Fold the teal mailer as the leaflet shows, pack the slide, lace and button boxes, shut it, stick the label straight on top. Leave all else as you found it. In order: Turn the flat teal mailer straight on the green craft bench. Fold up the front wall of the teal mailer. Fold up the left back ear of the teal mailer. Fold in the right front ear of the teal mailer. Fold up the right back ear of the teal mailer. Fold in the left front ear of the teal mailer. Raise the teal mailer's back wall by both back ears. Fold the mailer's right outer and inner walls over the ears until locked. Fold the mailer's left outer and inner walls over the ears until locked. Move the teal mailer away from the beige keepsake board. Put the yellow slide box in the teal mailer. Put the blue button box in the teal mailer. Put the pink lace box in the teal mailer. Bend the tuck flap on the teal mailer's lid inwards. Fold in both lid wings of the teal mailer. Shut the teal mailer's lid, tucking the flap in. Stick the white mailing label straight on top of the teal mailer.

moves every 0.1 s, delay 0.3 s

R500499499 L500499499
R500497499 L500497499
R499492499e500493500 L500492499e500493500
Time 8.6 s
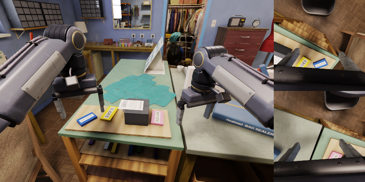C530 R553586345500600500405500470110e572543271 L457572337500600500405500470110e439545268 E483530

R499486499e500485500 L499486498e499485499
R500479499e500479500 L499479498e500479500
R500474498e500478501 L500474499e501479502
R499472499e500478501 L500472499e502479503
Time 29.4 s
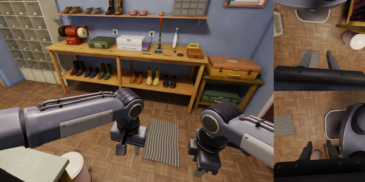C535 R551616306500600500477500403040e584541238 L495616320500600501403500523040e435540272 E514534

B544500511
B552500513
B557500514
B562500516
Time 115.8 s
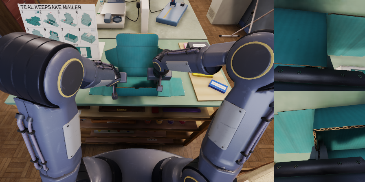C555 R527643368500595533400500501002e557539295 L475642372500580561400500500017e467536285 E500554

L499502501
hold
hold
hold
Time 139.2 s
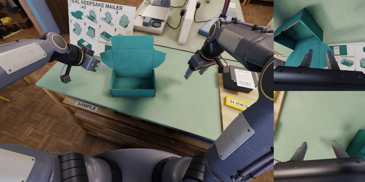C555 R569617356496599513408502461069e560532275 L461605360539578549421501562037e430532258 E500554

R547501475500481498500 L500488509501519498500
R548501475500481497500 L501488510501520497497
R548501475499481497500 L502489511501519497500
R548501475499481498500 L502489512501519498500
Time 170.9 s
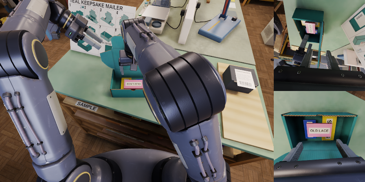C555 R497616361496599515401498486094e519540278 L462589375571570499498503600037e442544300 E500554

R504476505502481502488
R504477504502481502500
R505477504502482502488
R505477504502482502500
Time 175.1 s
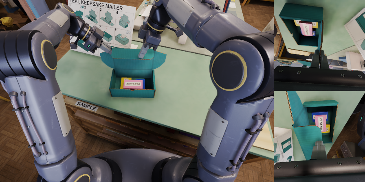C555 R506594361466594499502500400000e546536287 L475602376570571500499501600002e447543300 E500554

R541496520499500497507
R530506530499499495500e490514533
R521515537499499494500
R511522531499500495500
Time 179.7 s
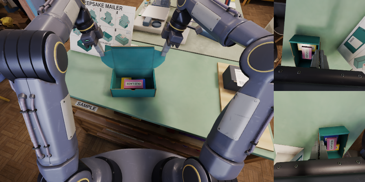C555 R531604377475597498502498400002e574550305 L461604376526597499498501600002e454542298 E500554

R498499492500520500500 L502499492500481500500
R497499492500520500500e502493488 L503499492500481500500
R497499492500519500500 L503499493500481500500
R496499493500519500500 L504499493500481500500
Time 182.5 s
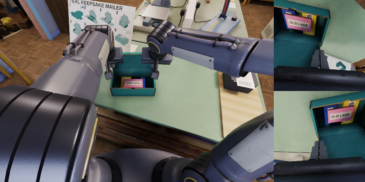C555 R520608362501587549400498506002e568533277 L473607361497587550401502490002e479533257 E500554

R501514489519500500500 L498515489518499500500
R501514490519501500500 L498515490518499501500
R500515491519501501500e487501516 L498516491518499500500
R500516492519500501519 L498517492519499500500
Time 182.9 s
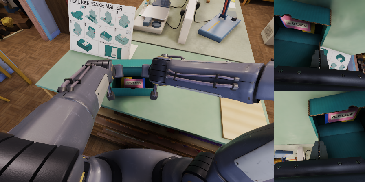C555 R520613357501570571400496505002e569532270 L473613356497569572401505491002e478534246 E500554

R499512494515500501500 L498513494514499500500e509501521
hold
R500501497 L499501498501500500500
L499500499
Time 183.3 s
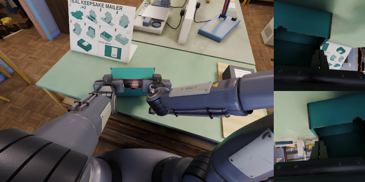C555 R520619354500548588400494504002e564532276 L473619353496547588400506492002e479534248 E500554

hold
R500499499500500500503 L500500499
R502495491500499499500
R507489477500497496504
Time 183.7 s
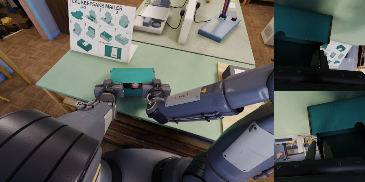C555 R520621353501542591400494504019e561533279 L473620352496542591401507492002e480534251 E500554

R515489475499495492500
R524493484497493487503
R527496494496491485500
R525494496497490484505
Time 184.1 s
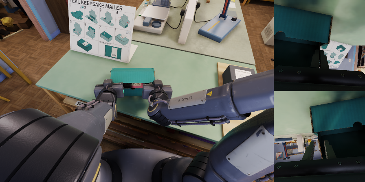C555 R522619349500542591400496502028e565532274 L473621352496542591400507493002e480534251 E500554

R517490497496491484500
R507487497495491484505
R499484498494490485500
R496482498494490484504
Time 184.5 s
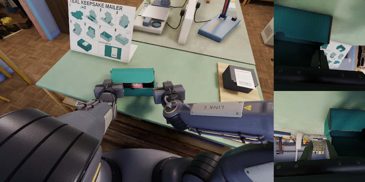C555 R532616345497546589402515489036e577533261 L473621352496542591401507492002e480534252 E500554

R495482498494490484500
R495482498494490484505
R495483499494490485500
R493486499493490485500
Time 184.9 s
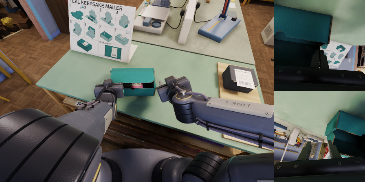C555 R533610344497554584410535474045e584535252 L473621352496542591401506492002e480534252 E500554

R491490500492489487500
R489493501490488492504
R487496502488488496500
R485498503487487498500
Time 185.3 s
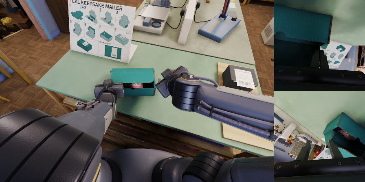C555 R531603344498562579424550458050e586536250 L473621352496542591401507492002e480534252 E500554

R484500503487486498500
R483502503487487498503
R482502503486487499500
R483501504486487499500
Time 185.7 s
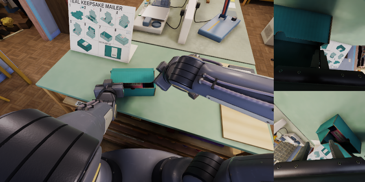C555 R526601345491573568436549440054e584535253 L473621352496542591401506492002e480534252 E500554

R483501503487486499500
R483501503487486499503
R483501503486487499500
R483501503486487499500
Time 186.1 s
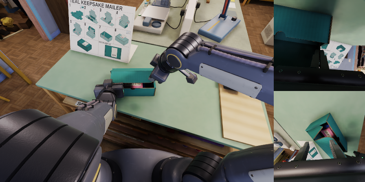C555 R518602347481586547453534419057e578533260 L473621352496542591400506492002e480534251 E500554

R483501502487487499500
R484500502487486499503
R484500502486487499500
R484500502486487499500
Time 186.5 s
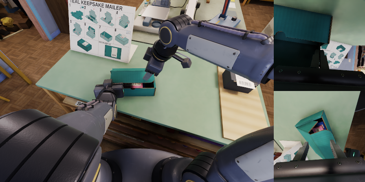C555 R511602348475594525470517406060e570533271 L473621352496542591400506492002e480534251 E500554

R485501502487487499500
R487502501489488499494
R491509500496491499500e487505514
R495517498506496500500
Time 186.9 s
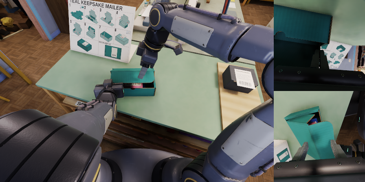C555 R505603349474597503487500401063e563535284 L473621352496542591400506492002e480534251 E500554

R498517497509499500500
hold
R500503499
hold
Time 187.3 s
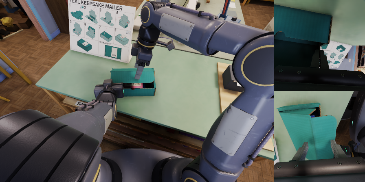C555 R501607349476597491503492400061e558537290 L473621352496542591400506493002e480534251 E500554

hold
hold
hold
hold
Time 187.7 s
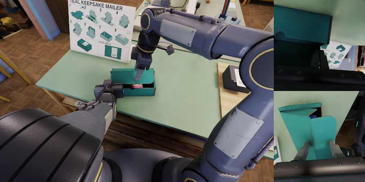C555 R500608350476597496503497400057e559536289 L473621352496542591401506492002e481534252 E500554

hold
L500498499
hold
hold
L500498499500500500519
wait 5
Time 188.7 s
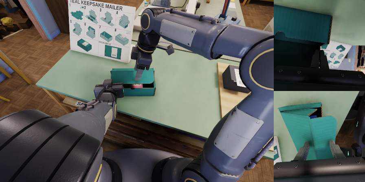C555 R501608350476597496503497400057e559536289 L473621352496542591400506492002e481534251 E500554

L500498497499500500500
L496496487493501501500
L488495480486503502506
L475494487484504503500
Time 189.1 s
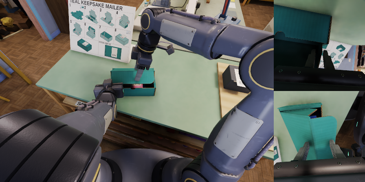C555 R501608350476597496503497400057e559536289 L473621352496542591400506493020e480534251 E500554

L468494501484504504509
L475492512483503503500
L488490517483501501504
L496488519482499500500
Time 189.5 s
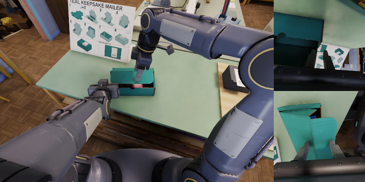C555 R501608350476597495503496400057e558536289 L468619347498555583400502496021e470532243 E500554

L499488520482499500503
L499487521482500500500
L499488520482500499503
L500489518482500499500
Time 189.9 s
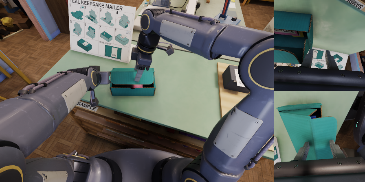C555 R501609349476597496502496400057e559536289 L461615354498574567400500498033e466530248 E500554

L504491519483500499516
L512497522483501497500
L520503524484501495520
L527509526484501493500
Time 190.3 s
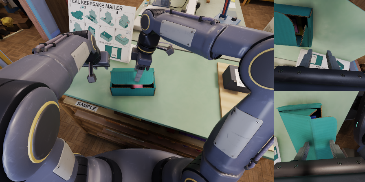C555 R501609349476597496502496400057e559536289 L460610363499589545400500498039e469531263 E500554

R500500499502500500497 L532514525484502492523
R500503500509500500500 L533517524484502491500
R500504500516500500494 L532519521486501492508
R500504500519500500500 L529526515491501494500e510529536
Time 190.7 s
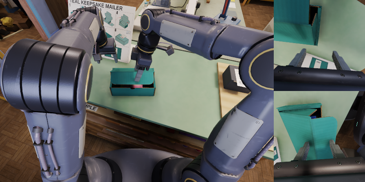C555 R501609349476597496502496400057e559536289 L466610372504597525400504498074e473538284 E500554

R500504501519500500496 L526533507496501497500
R500504502519500501500 L522535499499500499500
R500503503519500501497 L517531495
R500504503519500500500 L509518490
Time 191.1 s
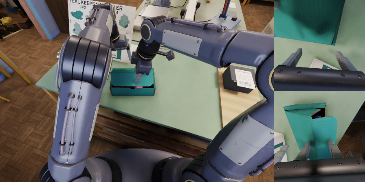C555 R501610350476596514502515401051e562534282 L481620382516599502401516498096e476550303 E500554

R500504503520500499497 L503506489
R499503503519500500500 L501502490
R499504503518500500497 L500502493499500499500
R499508499515500500500
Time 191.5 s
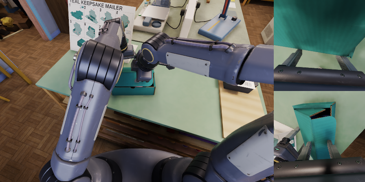C555 R501612351475588540502542409044e565532274 L488632381517599501401517498096e481553305 E500554

R499511494510500500496
R499512493504500500500
R500511493498500500497
R500510494492500500500
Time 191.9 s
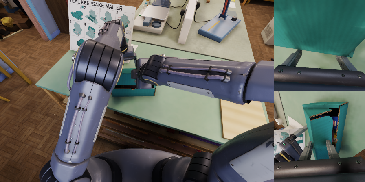C555 R501614352475575561502563422038e564531268 L488632380517599502401517498096e481552304 E500554

R500509494487501499500
R500508494484501498500
R500509494482501497504
R500508495482502495500
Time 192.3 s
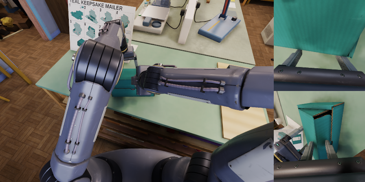C555 R501619349474576559502562421032e563531269 L488632380516599502401516498096e481552304 E500554

R500507495483503494500
R500506496483503493500
R500505496483502493500
R499505497484501493500
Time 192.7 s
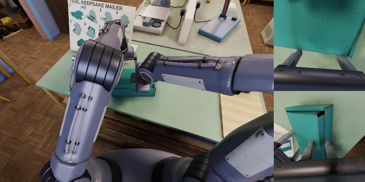C555 R501622347479589540502542409032e562532275 L488632380516599501401516498096e481552303 E500554

R499505497484501492500
R499505497484501492500
R499506497486501493503
R499508498491500496500
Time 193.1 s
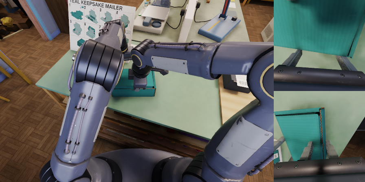C555 R501624346490598519503519402036e556534284 L488632380516599501401516498096e481552303 E500554

R500508498497500499500 L500501498
R500506499
hold
hold
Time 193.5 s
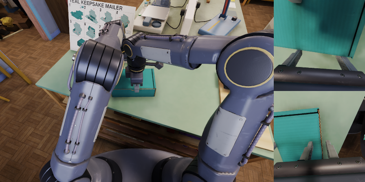C555 R501627345500600500502500400036e550538292 L488633379516599501401517498096e481552303 E500554

hold
hold
hold
R504481499500500500492 L499483504500500500496
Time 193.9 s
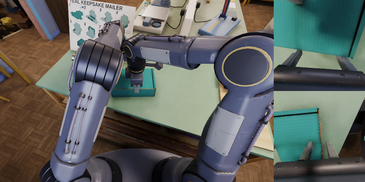C555 R501628345500600501502501400036e550538292 L488633379517599501402517498096e481552304 E500554

R510463499501501500491 L496467507500499499470
R525466497506503498500 L488460497500499496500e486489494
R541481496512505496495 L481462483500500492460e478479484
R551493495515507495500 L477464474500500488460e471474477
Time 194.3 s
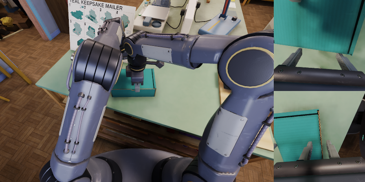C555 R502623345500600501502501400039e551537291 L488628381517598501402517498096e480552303 E500554

R554497495516508495500 L477468474500500488460
R556499495516508494500 L485480483500500493465
R556499495516508494500 L495493494
R557499495517508494500
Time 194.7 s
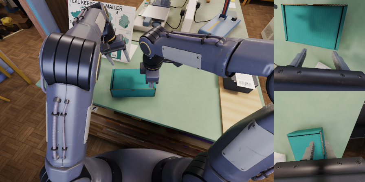C555 R520616344506598518494518402028e562533278 L480613374530595501405530497064e471544297 E500554

R557498494517508495497 L500500499500500500500
R557497493517508495500
R557497493516508494500
R558497494516508494500
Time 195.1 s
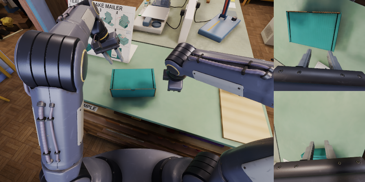C555 R541616343515592537487539409028e575532263 L477610371534594501406534497044e466541294 E500554

R553497494515507494500
R533498496510505496500
Re497500492
R500499500e490496498
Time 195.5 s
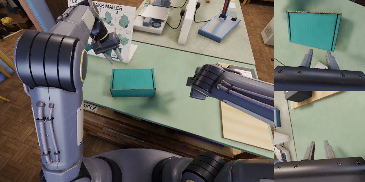C555 R568615340528577557480563425025e586537247 L477610371534594501406534497036e466540294 E500554

R499499499e489496498
Re490496498
hold
Re491496499
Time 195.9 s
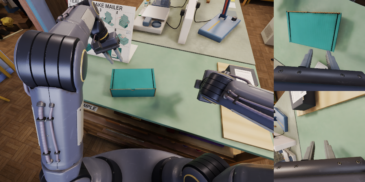C555 R574615340532573561479568430025e587537241 L477610371534594501406534497036e466541294 E500554

Re488496498
Re488496498
Re490497498
Re490497498
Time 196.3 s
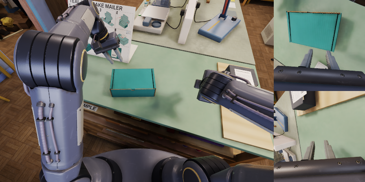C555 R574614340532573561479568430025e583536240 L477610371534594501406534497036e466541294 E500554

Re489496498
Re488496498
Re488496499
Re486497498
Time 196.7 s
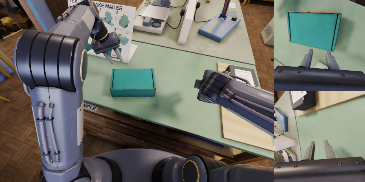C555 R574614340532573561479568430025e578535239 L477609371534594501406534497036e466540294 E500554

Re485497498
Re484497498
Re482496499
Re481496499
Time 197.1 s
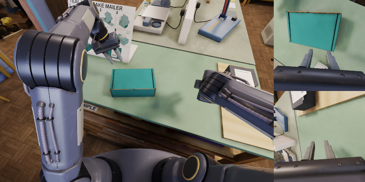C555 R574614340532573561479568430025e573533238 L477610371534594501406534497036e466540294 E500554

Re479497499
Re477498499
Re477498500
R500500499e476498501
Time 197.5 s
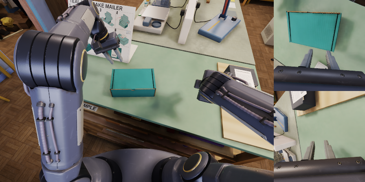C555 R574614340532573561479568430025e565532238 L477610371534594501406534497036e466540294 E500554

Re476499501
Re477500502
Re479500502
R499499499e480500502
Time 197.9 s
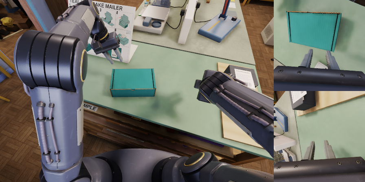C555 R574615340532573561479568430025e555531237 L477609371534594501406534497036e466540294 E500554

Re481501502
Re482501503
Re483501503
R504499498501500500500e484502503
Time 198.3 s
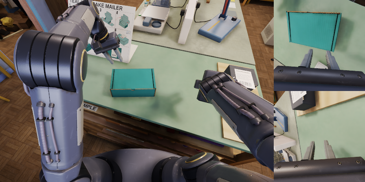C555 R574614340532573561479568430025e546531238 L477610371534594501406534497036e466540294 E500554

R523499496506503498500
R545497494513506496500
R556497493516508495500
R558497492517508495500
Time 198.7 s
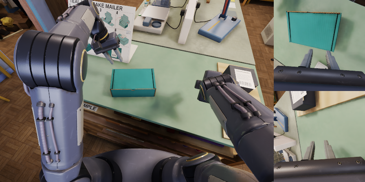C555 R575614340532572562479569431025e538532239 L477610371534594501406534497036e466540294 E500554

R557496492517508495500
R556497492517507494500e525495538
R551501495517507494500e542496539
R546505498516506494500e562498533
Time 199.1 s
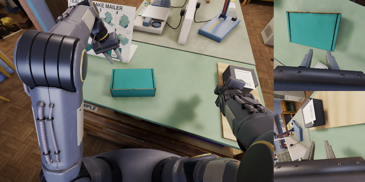C555 R599613338544554572478584451025e536531247 L477610371534594501406534497036e466540294 E500554

R529507502512503494500e571502513
R515503503510502494500e573508489
R508500503509501495500
R506508504507500496500e586529471
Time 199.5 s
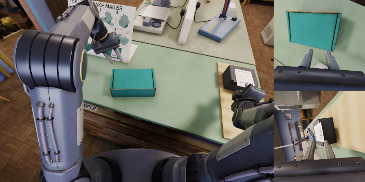C555 R619615337554533578482595473025e553529262 L477610371534594501406534497036e466541293 E500554

R505514505505500496500e581536482
R501516506503500497500
R501509502501500498500
hold
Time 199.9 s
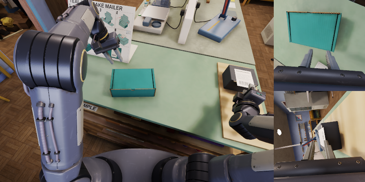C555 R623617339557520580488598485025e584535254 L477609371534594501406534497036e466540294 E500554

R498498499
hold
hold
hold
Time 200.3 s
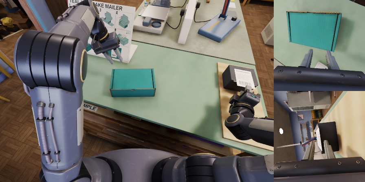C555 R623621340557517580490598486025e600544253 L477610371534594501406534497036e466540294 E500554

L499500499
R498499500 L498500499
hold
R499499499
hold
R500499500
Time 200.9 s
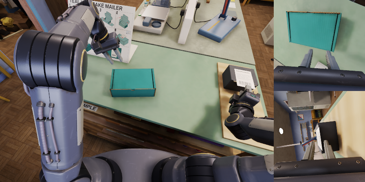C555 R623621340557517580490598486025e600544253 L477610371534594501406534497036e466540294 E500554

R504500506
R509501512
R512502515500501500500
R511502515500501500491
R506501509
